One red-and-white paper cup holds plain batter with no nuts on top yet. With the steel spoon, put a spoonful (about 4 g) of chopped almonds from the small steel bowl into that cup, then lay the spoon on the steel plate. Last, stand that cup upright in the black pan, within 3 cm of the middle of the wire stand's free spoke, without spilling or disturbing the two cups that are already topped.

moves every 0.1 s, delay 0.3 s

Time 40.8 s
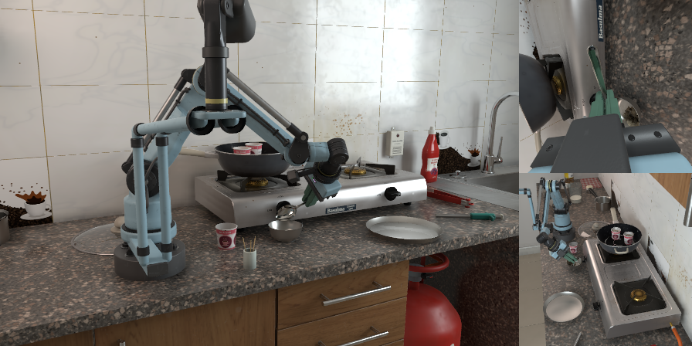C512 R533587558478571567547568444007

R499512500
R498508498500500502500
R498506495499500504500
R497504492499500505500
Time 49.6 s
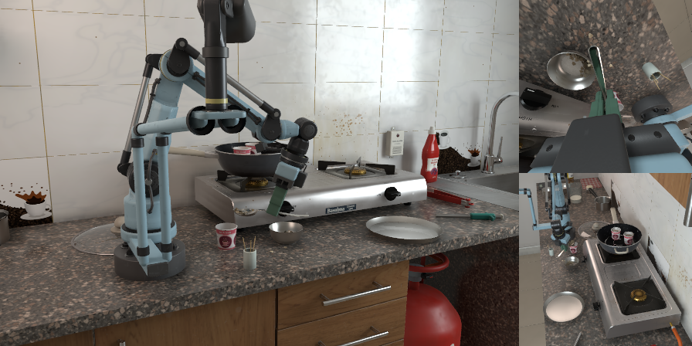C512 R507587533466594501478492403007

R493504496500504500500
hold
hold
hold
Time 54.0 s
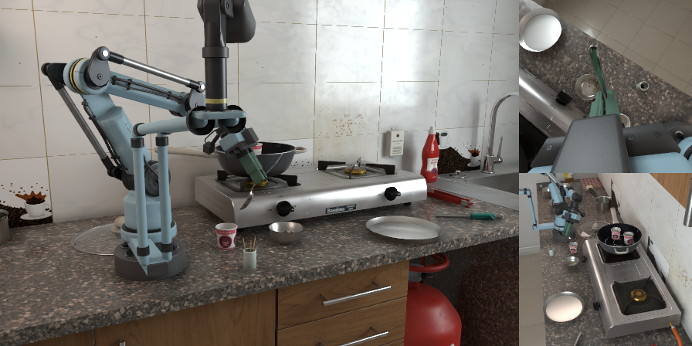C512 R504566535548586482467498405007

R534512516515479514500
R529511518515475511500
R523510519516472508500
R519509521518470506500
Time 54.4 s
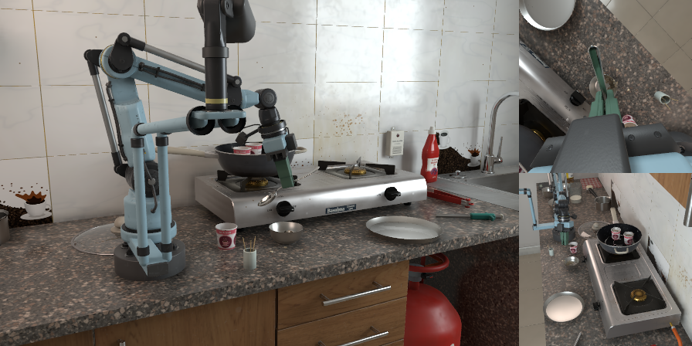C512 R521571540525597507487511401007

R514511522520468506500
R512514521522466506500
R508519518524468506500
R504522514523474506500
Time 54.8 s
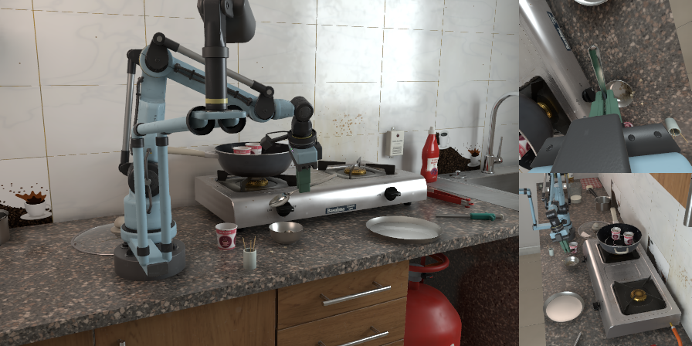C512 R530575548505593536522534409007

R501519508517483505500
R500513504510490503500
R500506501
R500501500501499500500
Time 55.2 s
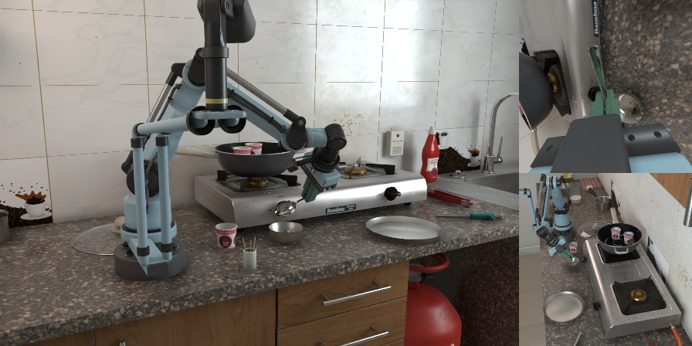C512 R532583555477577560550562439007

R500500500
R500500500
hold
R500504501503499501500
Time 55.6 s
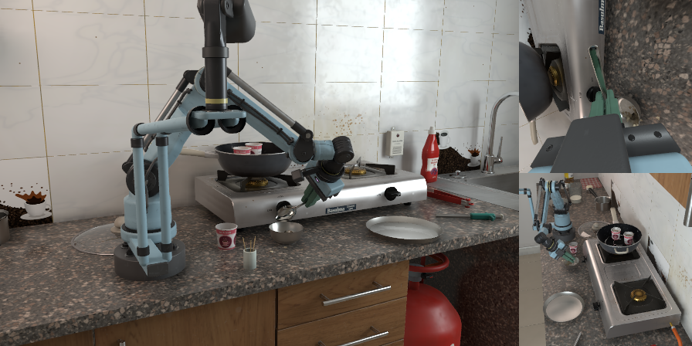C512 R532585555473573563552566446007

R500514504508496502500
R499521505511494503500
R499521504510495503500
R499517502507497502500
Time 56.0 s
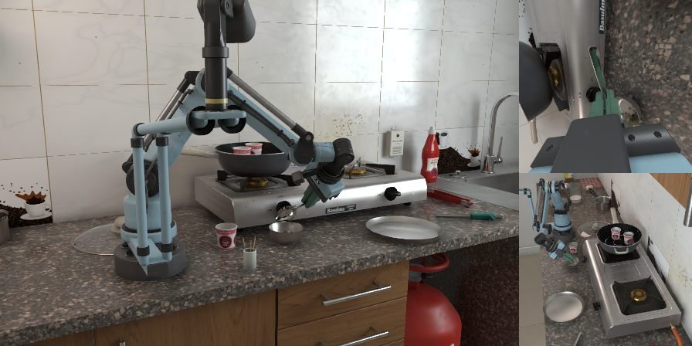C512 R532586555471571564552568448007

R499512500
R499509498500499501500
R498506495499500504500
R498504492499500505500
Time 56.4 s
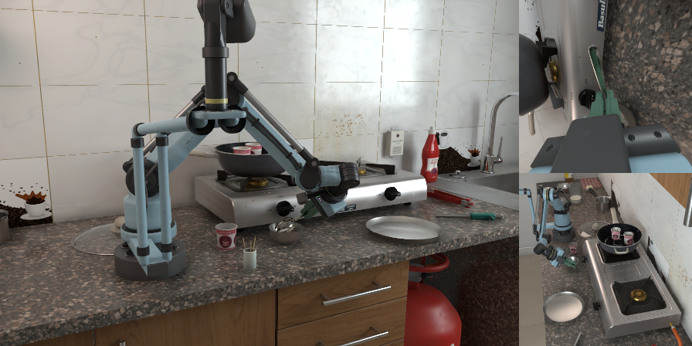C512 R532594557465562571553575460007

R499503491499500505500
R500502490499499503500
R501501490499499502500
R502500491499498500500
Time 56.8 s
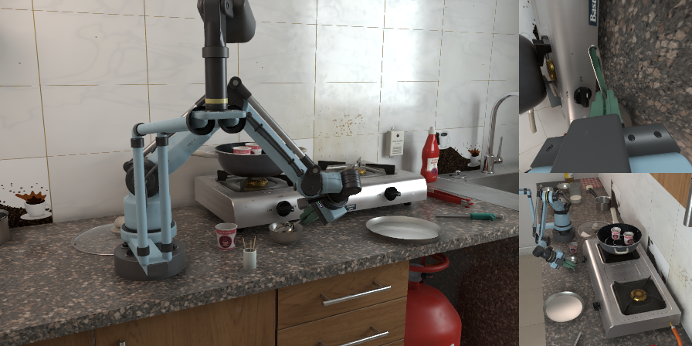C512 R531597554461560570548578460007

R503499493500496499500
R504498494501495497500
R504497495501495497500
R504498497501496496500
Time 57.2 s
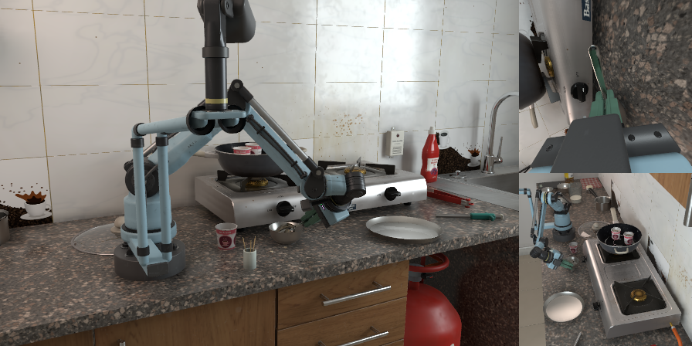C512 R532597551459560568548578460007

R503498498499496496500
R502498498498497497500
hold
hold
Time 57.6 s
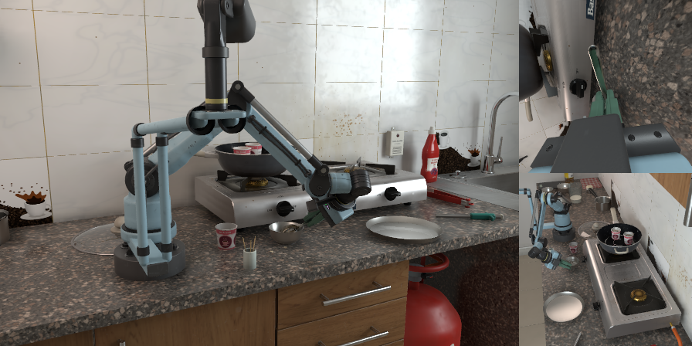C512 R533596549458562566555576465007

hold
hold
hold
R500501500496501499500
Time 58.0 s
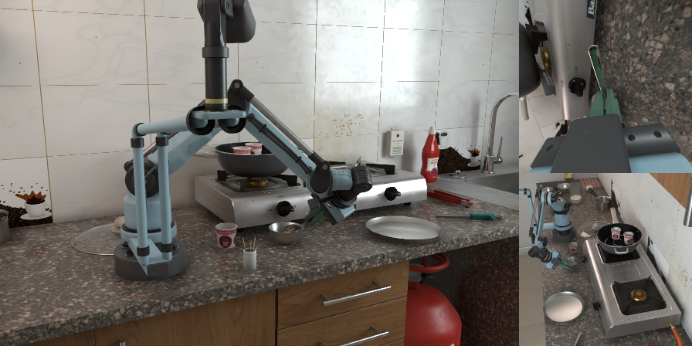C512 R534596549457564564557574464007

R500501500493502498500
R500501499491502498500
R500501499490502498500
R501501498490503497500
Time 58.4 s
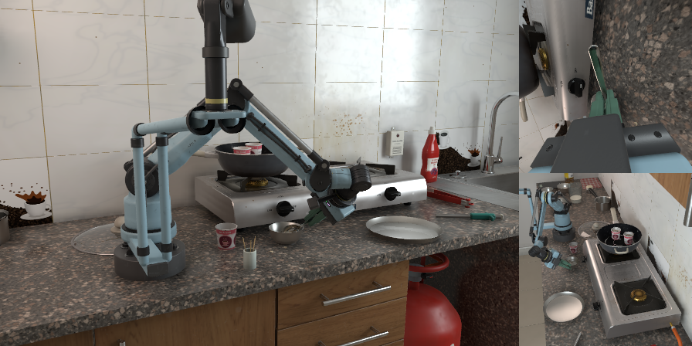C512 R534596549459566563557572461007

R501501498491504497500
R501501498491504497500
R500501498491504497500
R500501498491504497500
